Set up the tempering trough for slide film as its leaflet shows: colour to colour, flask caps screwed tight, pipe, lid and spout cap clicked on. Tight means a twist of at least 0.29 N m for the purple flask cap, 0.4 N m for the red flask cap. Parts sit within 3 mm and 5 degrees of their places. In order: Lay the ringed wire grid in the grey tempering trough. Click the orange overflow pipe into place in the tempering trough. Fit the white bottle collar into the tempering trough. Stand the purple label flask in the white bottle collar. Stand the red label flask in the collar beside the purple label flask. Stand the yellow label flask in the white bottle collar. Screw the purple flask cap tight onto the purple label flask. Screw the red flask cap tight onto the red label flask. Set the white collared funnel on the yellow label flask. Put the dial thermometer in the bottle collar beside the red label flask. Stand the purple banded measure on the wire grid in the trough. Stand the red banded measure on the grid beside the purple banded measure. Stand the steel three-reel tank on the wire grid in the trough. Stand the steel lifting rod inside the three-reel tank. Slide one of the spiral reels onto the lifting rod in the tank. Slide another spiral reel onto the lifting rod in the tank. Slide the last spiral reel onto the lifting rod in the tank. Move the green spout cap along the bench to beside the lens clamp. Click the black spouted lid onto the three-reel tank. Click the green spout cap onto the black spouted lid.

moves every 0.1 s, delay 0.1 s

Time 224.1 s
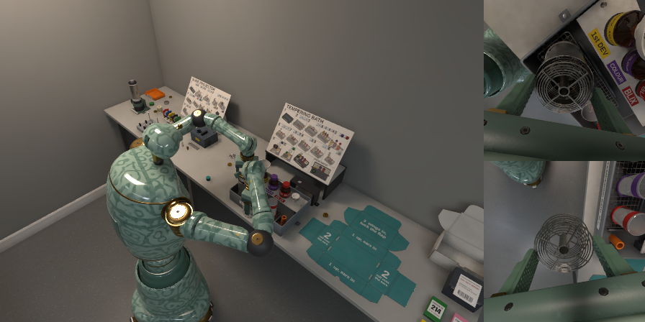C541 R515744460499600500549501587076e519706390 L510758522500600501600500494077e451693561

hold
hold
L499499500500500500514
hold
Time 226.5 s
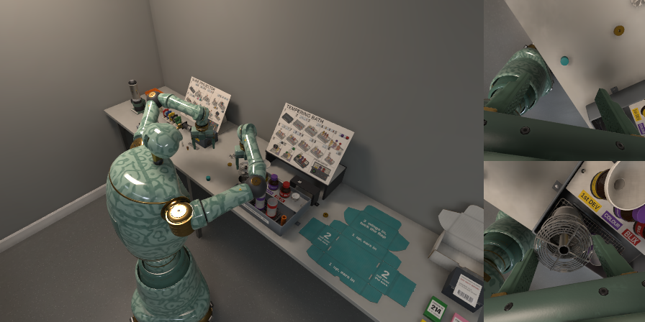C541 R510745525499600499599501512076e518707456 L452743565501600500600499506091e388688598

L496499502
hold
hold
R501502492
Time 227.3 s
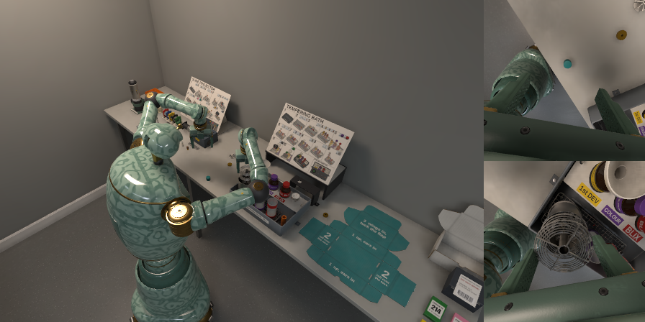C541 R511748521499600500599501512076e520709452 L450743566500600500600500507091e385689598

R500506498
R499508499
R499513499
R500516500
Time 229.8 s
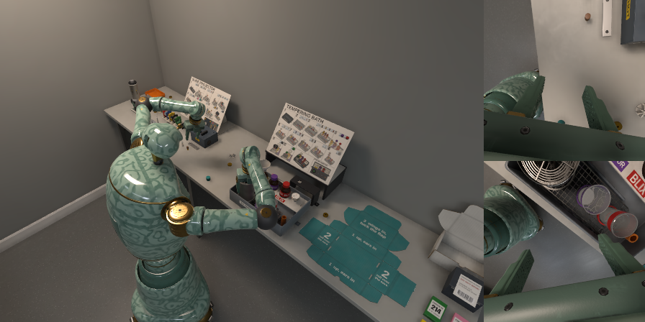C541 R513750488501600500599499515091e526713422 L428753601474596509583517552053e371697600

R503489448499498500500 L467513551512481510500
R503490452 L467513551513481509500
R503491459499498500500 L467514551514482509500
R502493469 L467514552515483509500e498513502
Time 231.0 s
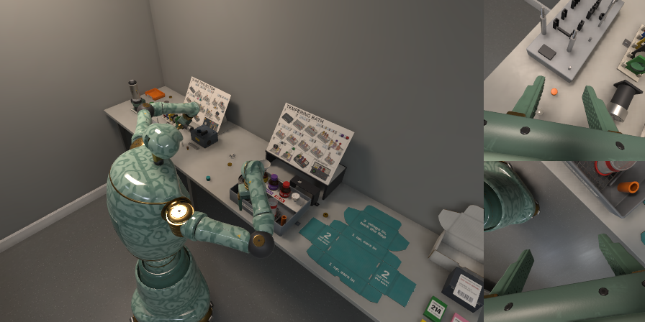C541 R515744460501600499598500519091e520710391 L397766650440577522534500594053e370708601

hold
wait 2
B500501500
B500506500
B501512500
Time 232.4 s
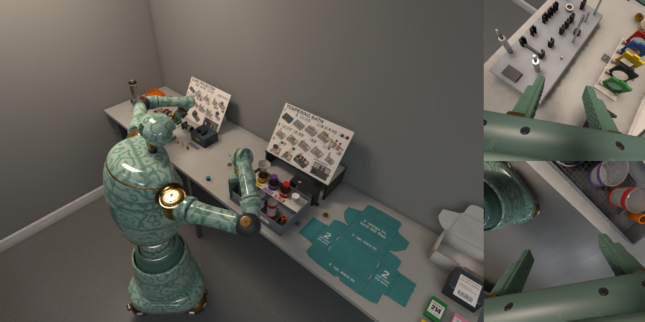C541 R503744481501600499598500519091e508710413 L385766672440577522534499594053e358708623

B503558500
B503561500
B503562500
B504564500
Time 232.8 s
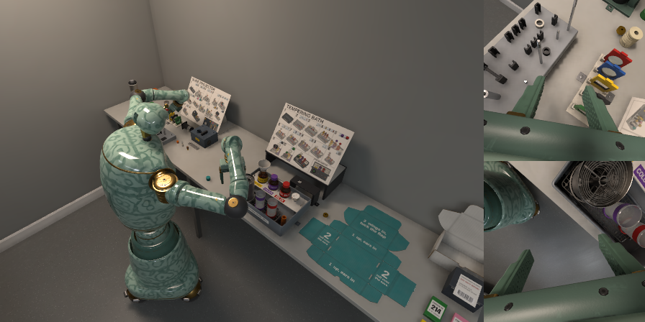C541 R492744503501600499598500519091e497710435 L373766693440577522534500594053e346708644

B504564500
B503564501
B503562501
B503560500
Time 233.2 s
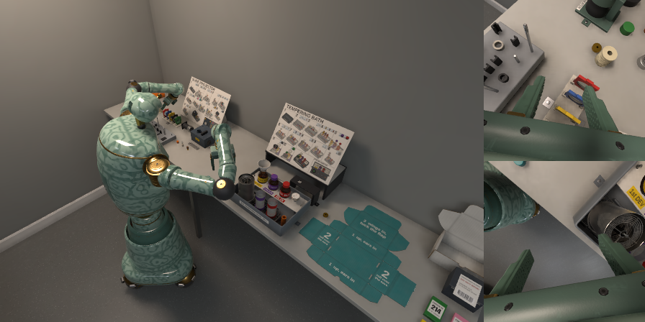C541 R479744527501600499598500519091e484710458 L361766717440577522534500594053e334708668

B503557500
B503554500
B503549500
B502545500
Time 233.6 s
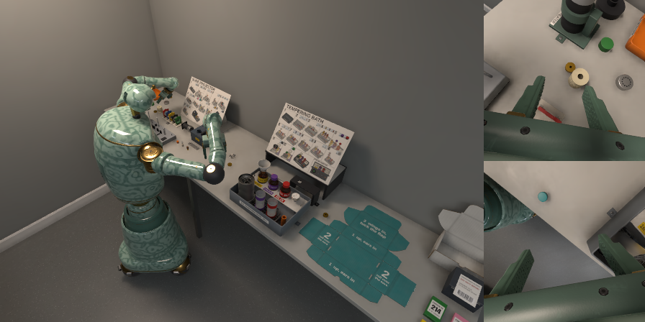C541 R468744548501600498598500519091e473710480 L349766738440577522534500594053e322708689

B502541501
B502535501
B502529500
B501522500
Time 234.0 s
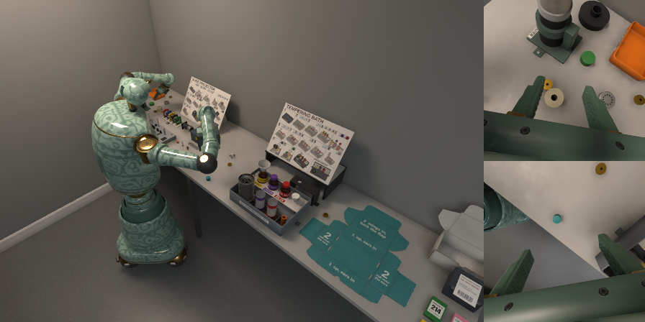C541 R459744564501600498598499519091e465710495 L340766754440577522534500594053e313708705

B501516500
B500509500
hold
hold
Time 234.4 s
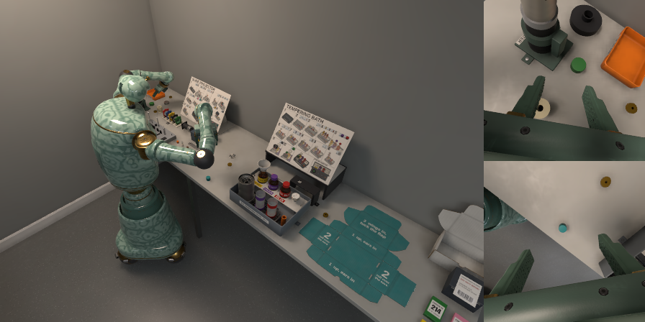C541 R456744570501600498598499519091e461710502 L337767760440577522534500594053e310708711

hold
hold
hold
L494509507
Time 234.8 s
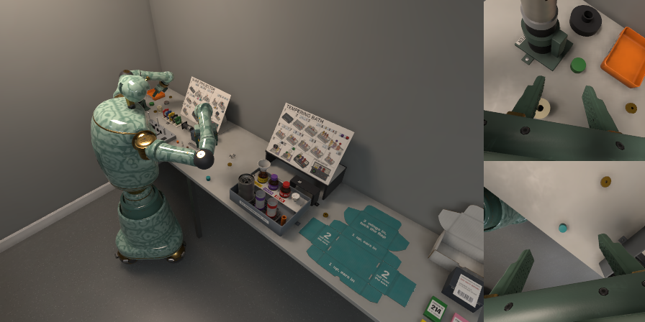C541 R456744570501600499598500519091e461710502 L337766760440577522534500594053e310708711

L488519514e499514500
L483529521e500519501
L480533524
L481531523
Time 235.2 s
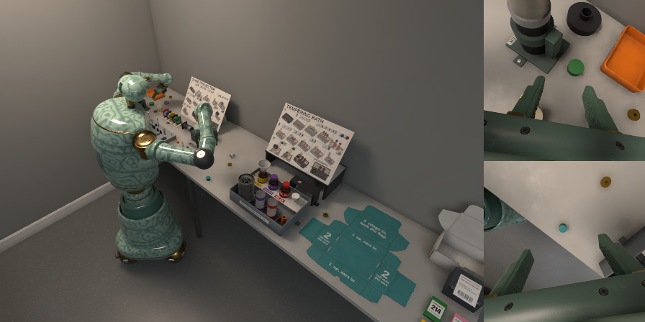C541 R456744570501600499598500519091e461710502 L333773765439577522534500594053e310713711

L484526519
L488519514
L491514510
L495507506
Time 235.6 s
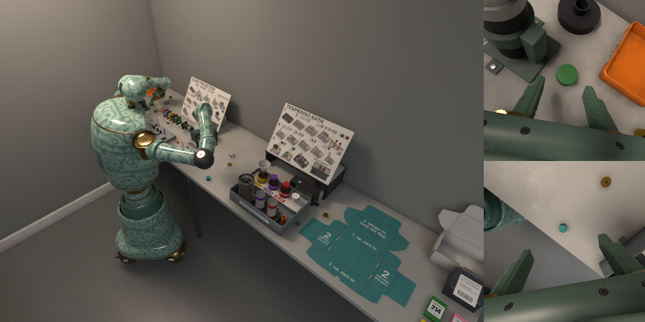C541 R456744570501600499598500519091e461710502 L326785773439576522533500594053e313717712

hold
hold
hold
L494506502
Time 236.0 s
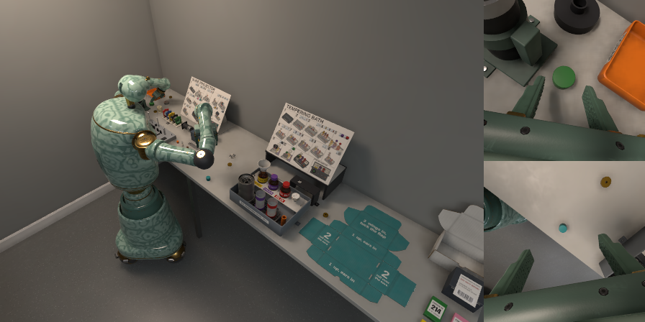C541 R456744570501600499598500519091e461710502 L325786775440577522534499594053e314718712

L488512504
L485516505499500500500
L486515505
L489513504
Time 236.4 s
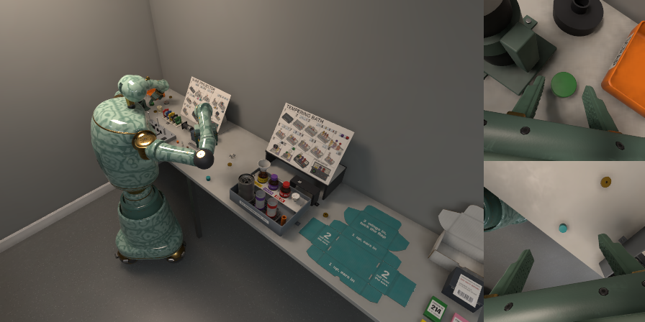C541 R456744570501600499598500519091e461710502 L320792776439577521534500594053e314719712

L492509502
L495505501
hold
hold
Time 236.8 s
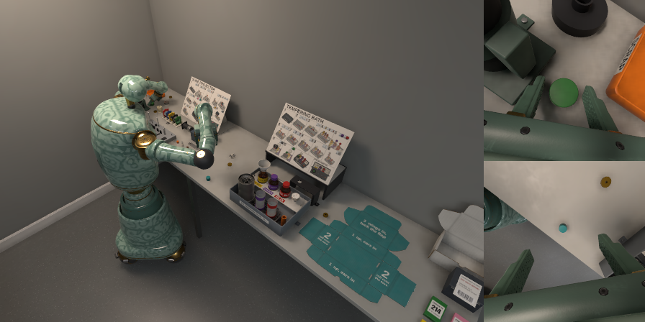C541 R456744570501600499598500519091e461710502 L317795778439577521534500594053e314721712

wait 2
L500499500500500499460
L500499500500500499460
L500499499500500500462
hold
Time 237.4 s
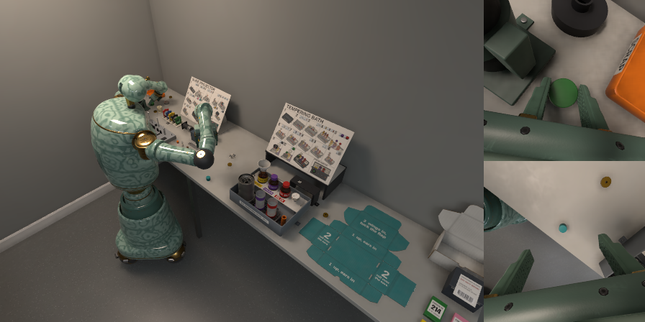C541 R456744570501600499598500519091e461710502 L317795778440577521534500594038e314721712

L500497500
L500484500
L501469498
L505456491500501500500
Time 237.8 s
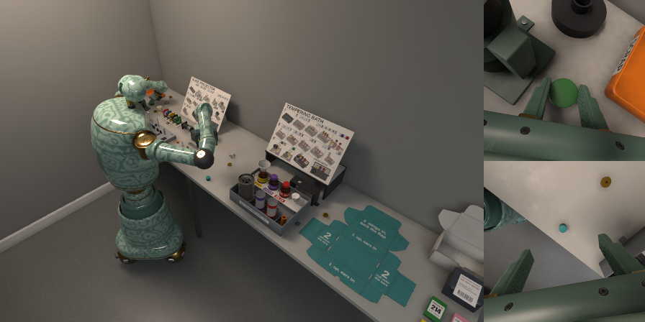C541 R456744570501600499598500519091e461710502 L317793778440577522534500594038e313720712

L511451482499503500500
L521459470497508498500
L529474460495513496500
L533487453494515496500
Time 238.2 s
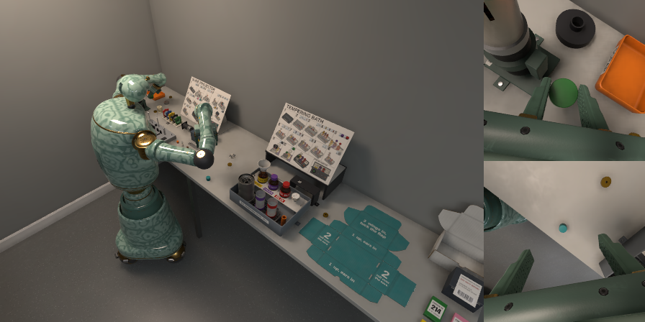C541 R456744570501600499598500519091e461710502 L323775770443578524540501592038e302716709

L534495450494515496500
L535499450495514497500
L536499449495514497500
L536499448496515497500
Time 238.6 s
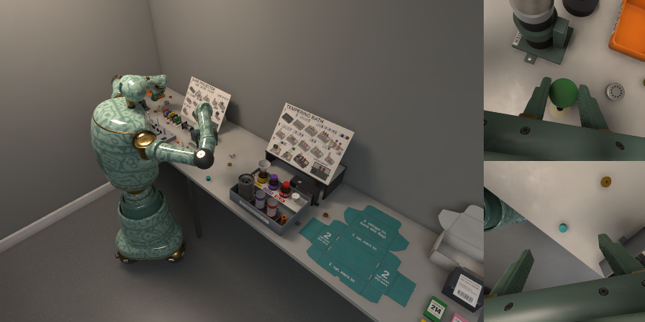C541 R456744570501600498598500519091e461710502 L337771751453583530559503581037e296716707

L535499448496515497500e508494505
L536499448496515497500e516491506
L537498449496515497500e522490507
L536499449497515497500e526489508
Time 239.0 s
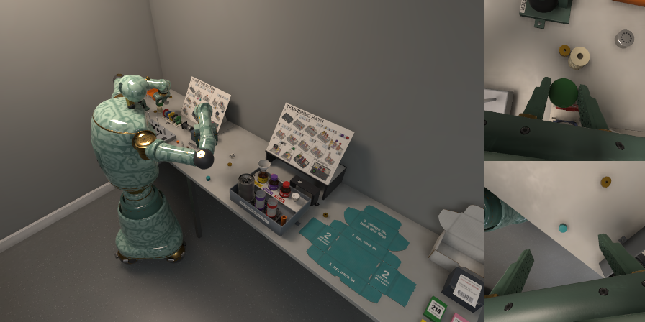C541 R456744570501600499598500519091e461710502 L352770730464586536575503566037e300714709

L535499449497516497500e532489507
L536499448498516498500
L536499448498515498500
L536499448498515498500
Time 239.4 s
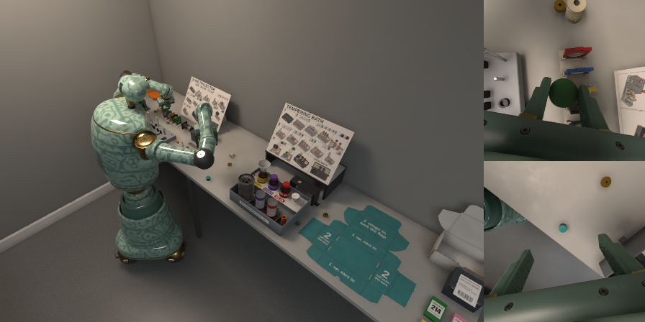C541 R456744570501600498598500519091e461710502 L367770710476588541588502548037e313709712

L536499448499516498500
L536498448499516498500
L536498448500516498500
L536498448500516498500
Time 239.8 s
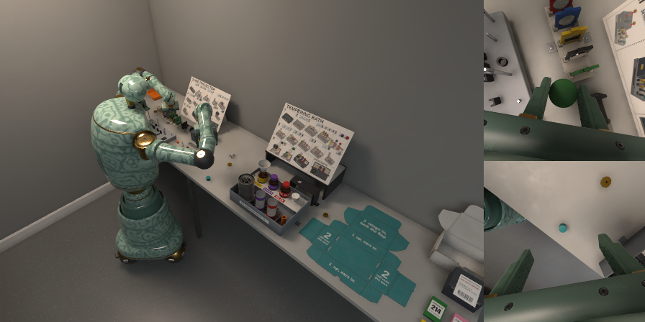C541 R456744570501600498598500519091e461710502 L382769689488589545596499527037e337703711

L536499448501516499500
L535499448501516499500
L535498448501516499500e557497465
L536498447501516499500e553500462
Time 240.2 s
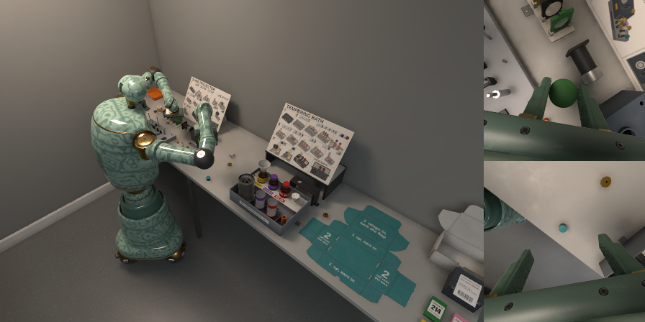C541 R456744570501600498598500519091e461710502 L397768668500588548600497505037e363698701

L536498448502515499500e549501458
L536498448503515498500e544501456
L536497447503516498500e540504452
L535498447504516499500
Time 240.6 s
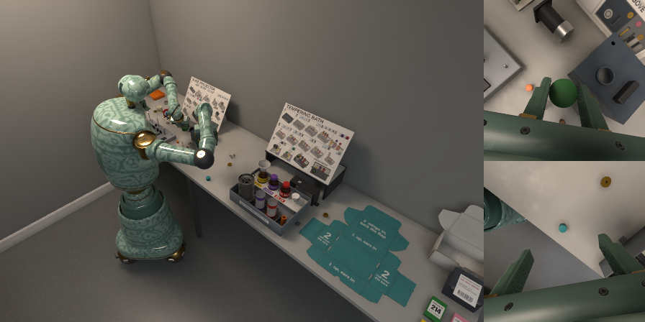C541 R456744570501600498598500519091e461710502 L413767647512586550599496483037e384697684

L535499448504516499500
L536504449505517499500
L534512451506517499500e523524456
L527528460505515499500e518537464
